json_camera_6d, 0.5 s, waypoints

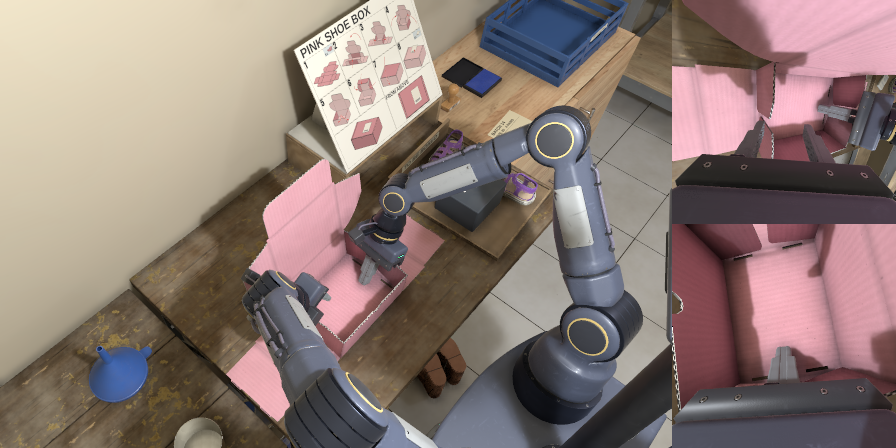R 63 117 1284, -27 78 56, -69 -57 46, 0. L -41 166 1151, 29 22 93, 59 -81 1, 55. Base. Camera 1124, 0 -59 -81
{"right": {"position": [0.063, 0.117, 1.284], "rotation": [-0.674, 0.261, -0.691, -0.686, -0.567, 0.456], "gripper": 0.000}, "left": {"position": [-0.041, 0.166, 1.151], "rotation": [-0.754, -0.548, 0.361, 0.591, -0.807, 0.010], "gripper": 0.055}, "base": [0.000, 0.000, 0.000]}

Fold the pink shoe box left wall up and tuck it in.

{"right": {"position": [0.065, 0.124, 1.290], "rotation": [-0.674, 0.247, -0.696, -0.687, -0.556, 0.467], "gripper": 0.000}, "left": {"position": [-0.047, 0.181, 1.183], "rotation": [-0.737, -0.649, 0.188, 0.663, -0.642, 0.384], "gripper": 0.040}, "base": [0.000, 0.000, 0.000]}
